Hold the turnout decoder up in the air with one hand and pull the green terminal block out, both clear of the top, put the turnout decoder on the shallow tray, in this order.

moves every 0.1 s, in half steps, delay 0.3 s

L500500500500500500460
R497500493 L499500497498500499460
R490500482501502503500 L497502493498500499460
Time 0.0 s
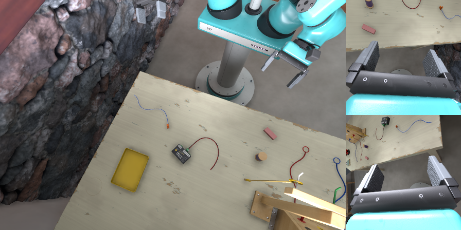C570 R466634395500557418415544530094 L576646332448566446421487560094

R479502461501504505500 L493506489496500500460
R466502440500508507500 L491508483492498498468
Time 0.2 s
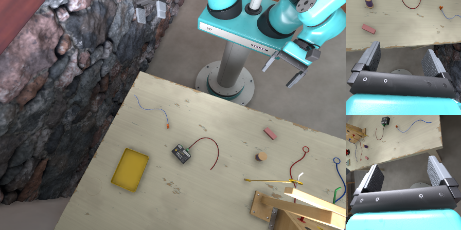C570 R466634395500557418415544530094 L576646332448566446421487560083

R462506421502510508500 L485512475488498497500
R462506412502510508500 L480514467483498497500
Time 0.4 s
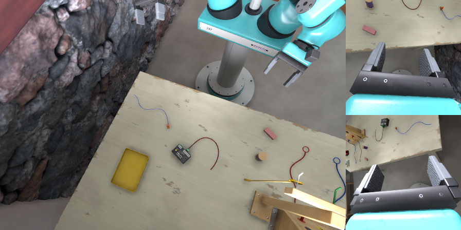C570 R464634392499557418415543531094 L576646331448566445421488560065

R464506406502510508500 L475516464481500496500
R467506400504512509500 L470516465479500496500
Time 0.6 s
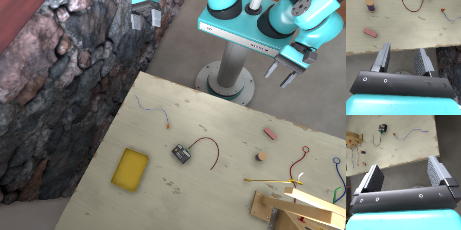C570 R460635384494557418415540534094 L575647329449564442421491560047

R475508398504512509500 L464518467477500500500
R481512400504510509500 L462516470477502503500
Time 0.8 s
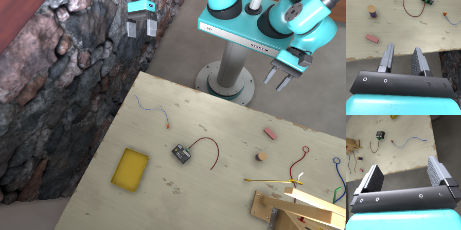C570 R456636374490558419415537537094 L572649325450561438420496560038

R487512398504510509500 L460516473479504504500
R494512398505512508500 L458514477479504504500
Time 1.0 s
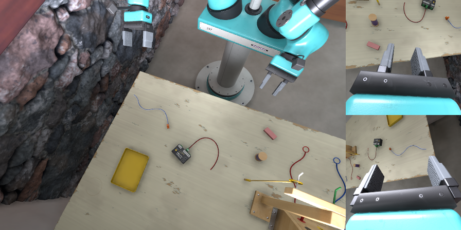C570 R452637363484559421416534542094 L569651321450556434420502561038

R503514399506512509500 L455514482480504506500
R509518400506510509500 L454514486479506508500
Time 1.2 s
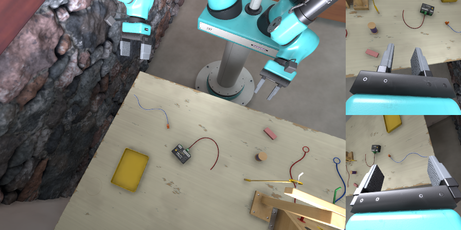C570 R450638352479559422416530545094 L564653318449550430421506561038

R517518403506510506500 L454514491480508509500
R524520402507512504500 L454514495482508510500
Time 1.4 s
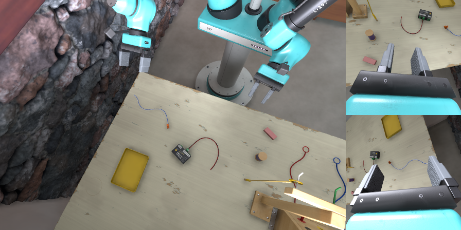C570 R450640341474560425418527550094 L559654315447543427422509562038

R532524405509510505500 L453516500484508511500
R539526412508508507500 L455516505485508514500
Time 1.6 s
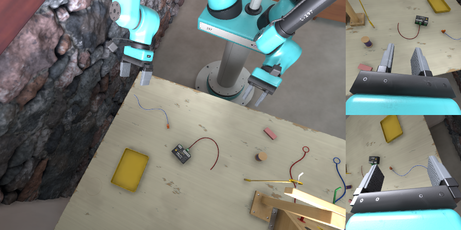C570 R451642330470562427419523553094 L554656314444536425423512563038

R546528416509508505500 L455514508486510515500
R554530418510510503500 L456514511486510515500
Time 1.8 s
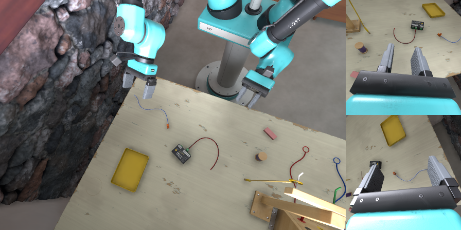C570 R454645319466563431421521558094 L549657314440528425425513565038

R560532424510510503500 L458516515488510516500
R566534430510508503500 L459516517488510516500
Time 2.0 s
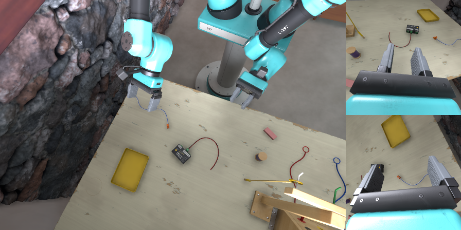C570 R459648309462565434422517561094 L544659314436521426426512566038

R570534435510506503500 L464514518491510515500
R574536440510506503500 L468514518493510515500
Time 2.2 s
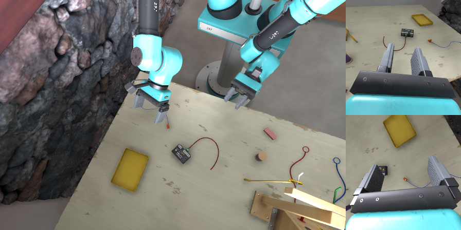C570 R465651300459567438425514564094 L539661316433513427428511569038

R576534448510506503500 L474512519493510515500
R575534454511506502500 L478510517494508513500
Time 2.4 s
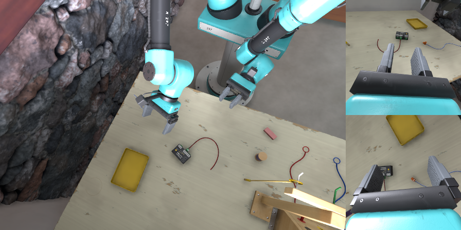C570 R472655293457569442426510567094 L534662318429506430430510571038

R570532461511504502500 L483510513497506510500
R560528471509504501500 L487508511498504508500
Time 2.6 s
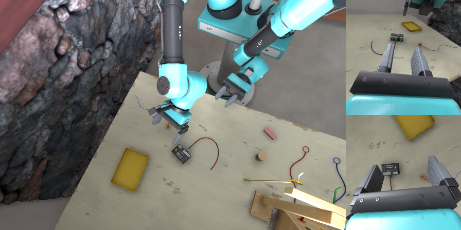C570 R481659286455571446428507569094 L531664320427501432432507573038

R545520480 L492504509497504505500
R528512489502502501500 L494502506498502503500
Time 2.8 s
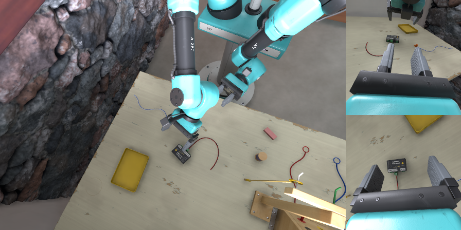C570 R489663281453573450430503571094 L529665322425496434434506575038

R515506495502500501500
L499502502
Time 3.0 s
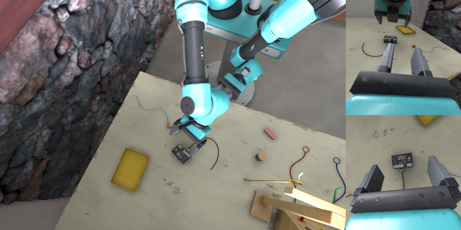C570 R495666279452574453431501572094 L528666323424494435435505576038

hold
hold
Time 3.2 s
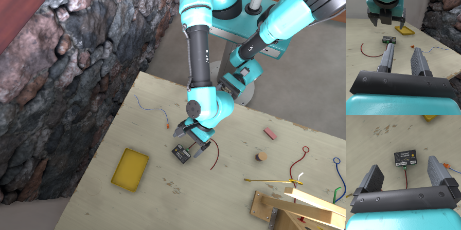C570 R497667278452574454431500572094 L527666323424493436435504576038

R500502500500500500490
R497510498
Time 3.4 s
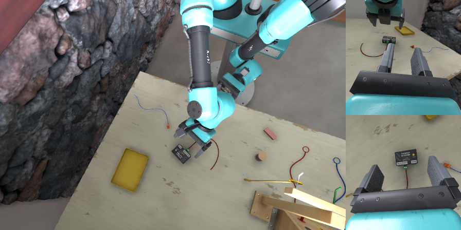C570 R498667277452574453431500572094 L527666323424493436435504576038

R491522495500502500500
R486542489
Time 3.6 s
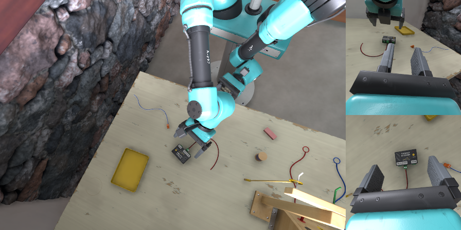C570 R498667277452574453431500572094 L527666323424493436435504576038

R481558486
R479560485500502500500
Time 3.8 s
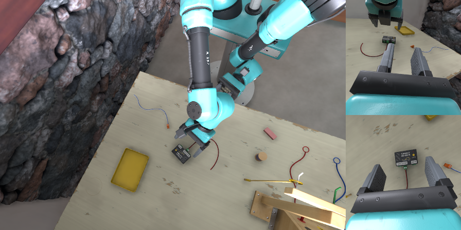C570 R497668277452574454431500572084 L527666323424493436435504576038

R485556486
R488548488
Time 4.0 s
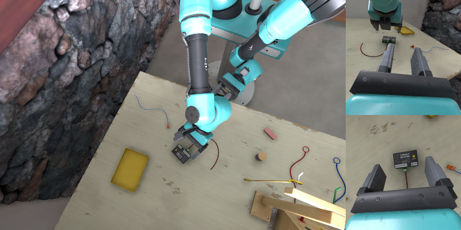C570 R496674276451574454431500573084 L527666323424493436435504576038

R489538491
R494526494
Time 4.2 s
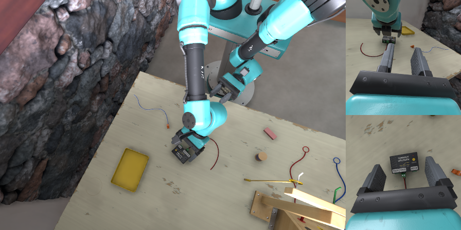C570 R493680274451574455432500573084 L527666323424493436435504576038

R498516496
hold
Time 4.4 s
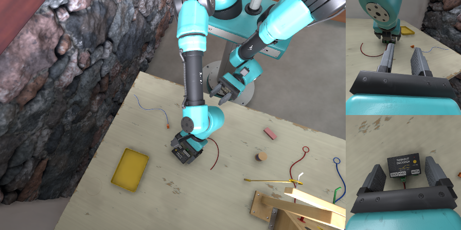C570 R492685273451574455432500573084 L527666323424493436435504576038

hold
R500498500500500500471
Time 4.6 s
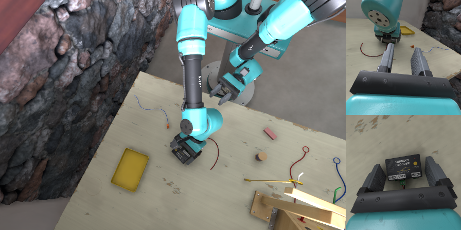C570 R492688272451574455432500573084 L527666323424493436435504576038

hold
hold
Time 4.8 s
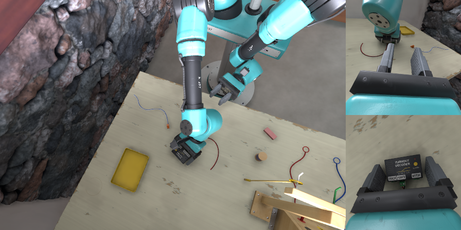C570 R491688272451574454432500573084 L527666323424493436435504576038

hold
hold
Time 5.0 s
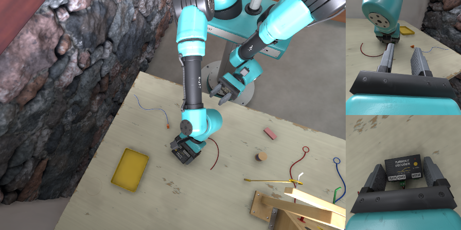C570 R491688272451574455432500573074 L527666323424493436435504576038

hold
R500488500 L500500500500502500497
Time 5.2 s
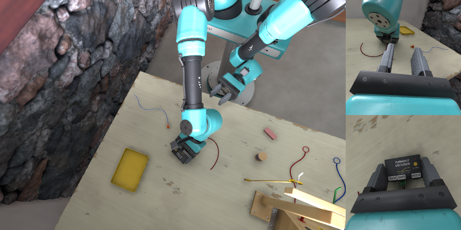C570 R491688272451574455432500573070 L527666323424493436435504576038

R499474502 L498500499500502500497
R493456508504502498500 L489500491500500500500
R482444517510504492500 L476500481
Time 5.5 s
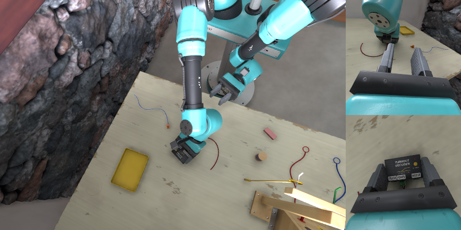C570 R491688272451574455432500573069 L527666323424493436435504576038

R472440527515506483500 L459496463
R467450536519506476500 L441494448499500502500
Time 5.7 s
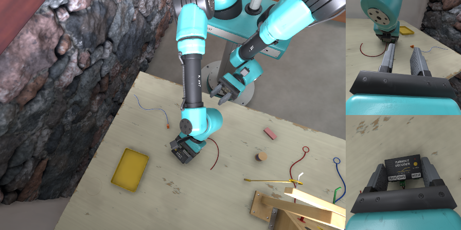C570 R491685272451574454432500573069 L527666323423493436436504577035

R467456539518504474500 L428490438
R473462533517502475500 L426486434
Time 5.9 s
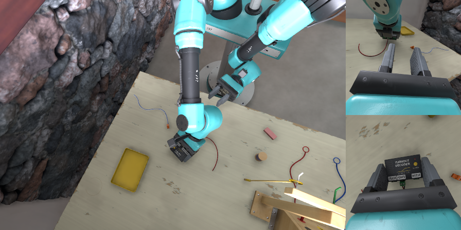C570 R489679274452577458433499574069 L525666321423492436436504577035

R479468527513502478500 L429486436
R486474519509500482500 L435488442500500500500
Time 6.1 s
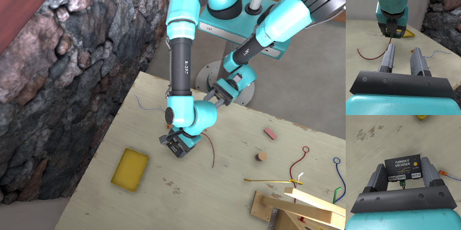C570 R486673278458584464435500576069 L518665316423492436436504577035

R490480513506498487500 L445488452
R496488507502498492500 L456492464
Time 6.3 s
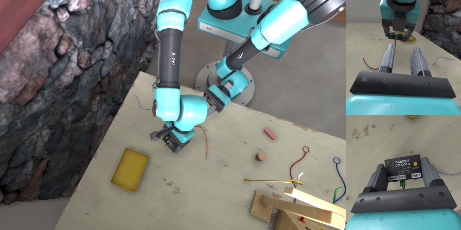C570 R483669282466589470436501576069 L509664308423491436436504577035

L471496475500500500500
R499498502501500498500 L483498485
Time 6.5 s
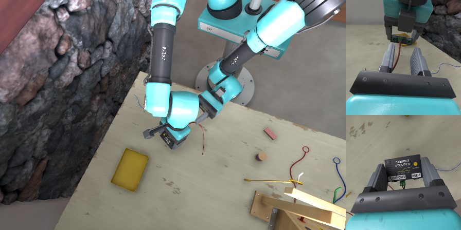C570 R481666284472592473436503577069 L502663302423491436436504577035

L494498494
hold
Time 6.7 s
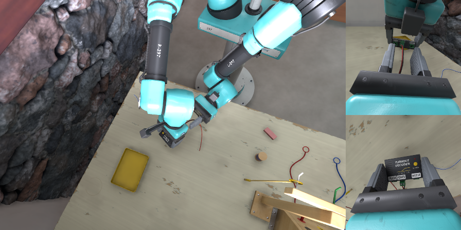C570 R481665285476593474435504576069 L497662298423491436436504577035

hold
hold
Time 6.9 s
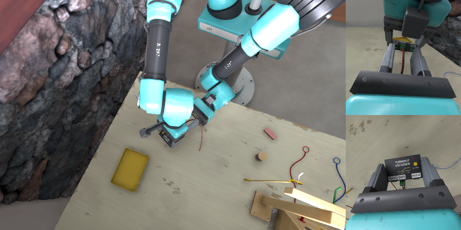C570 R481664285476594474435505576069 L495661296423491436436504577035

L493500496500500500486
L486500489
L482500484498500499500
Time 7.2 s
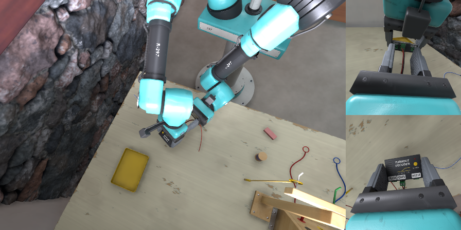C570 R481664285477594474435505576069 L495661296423491436436504577035

L480500483
L480500483
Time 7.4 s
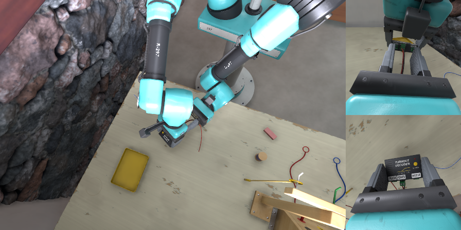C570 R481664285476594474435505576069 L494661295423491436436504577030

L484500488
L491498492
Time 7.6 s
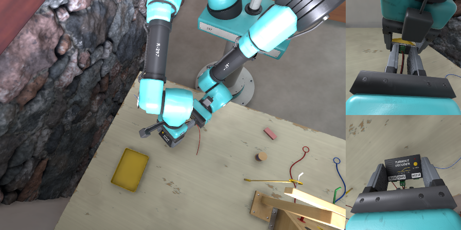C570 R481664285476594474435505576069 L492661294423491436436505577021

L494498494
hold
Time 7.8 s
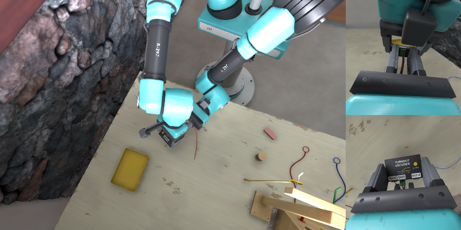C570 R481664285476594474435505576069 L490661292423491436436505577021

hold
R500500500 L500500500500500500479
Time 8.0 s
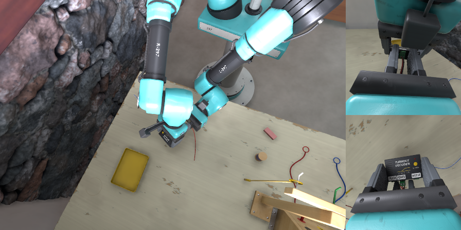C570 R481664285476594474435505576069 L489661291423491436436505577021

hold
hold
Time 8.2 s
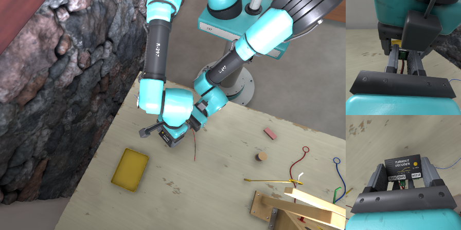C570 R481664285476594474435505576069 L488661290423491436436505576021

hold
hold
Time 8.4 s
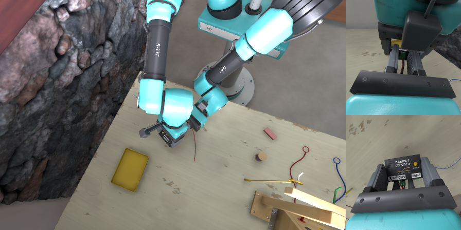C570 R481664285476594474435505576069 L488661290423491436436505576016

hold
hold
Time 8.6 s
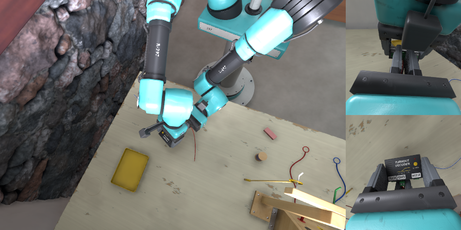C570 R481664285476594474435505576069 L488661290423491436436505576010

hold
L501500503
L504498505
L509494508
L513492513
L517492518
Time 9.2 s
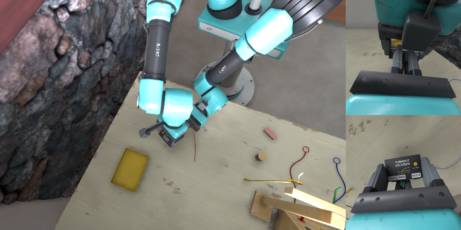C570 R481664285477594475435504576069 L488661290424491436436505576009

L517492518
L513492510
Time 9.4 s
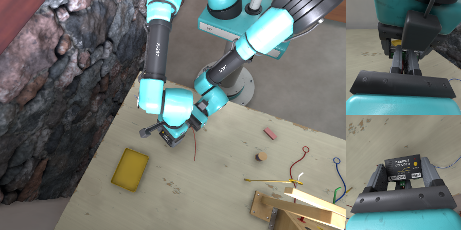C570 R481664286477594475435504576069 L489661291424491436436505576009

L509494508
hold
